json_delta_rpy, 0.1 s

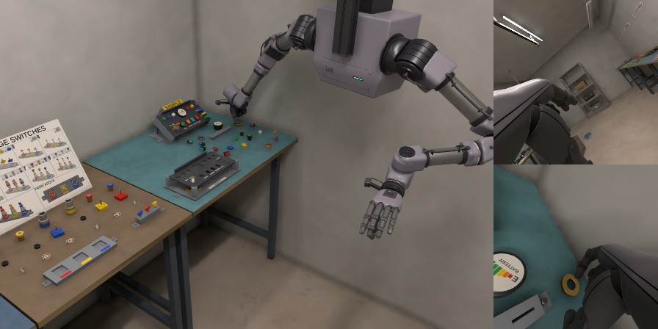R -76 -769 35, -10 7 -99, -71 -70 2, 29, tips 15 16 108, 24 77 110, 5 43 74, -11 40 66, -27 37 60. L 379 374 228, 60 22 -77, -72 -26 -64, 96, tips 15 12 123, 26 -105 124, 5 -106 125, -16 -106 122, -40 -102 103. Base. Camera 1256 893 981, -56 -67 -49, -77 64 1

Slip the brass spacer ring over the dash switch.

{"right": {"position": {"x": -8.9, "y": -6.0, "z": -1.4}, "rotation": {"roll": -1.4, "pitch": -1.7, "yaw": -2.6}}}
